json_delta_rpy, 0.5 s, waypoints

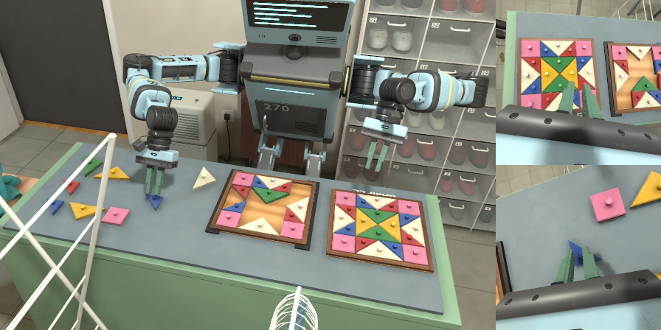R 640 -316 62, 49 -2 -87, -5 -100 0, 16. L 524 284 176, 55 -14 -83, -24 -97 1, 15. Base. Camera 1488 163 858, -78 -18 -60, -24 97 1

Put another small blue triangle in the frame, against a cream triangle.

{"right": {"position": {"x": 0.6, "y": -2.5, "z": -7.3}, "rotation": {"roll": -0.1, "pitch": 0.0, "yaw": -0.1}, "grip": 0.21}, "left": {"position": {"x": 0.1, "y": 0.3, "z": -0.6}}, "base": {"forward": 0.1, "left": 0.2, "turn_left": 0.0}}
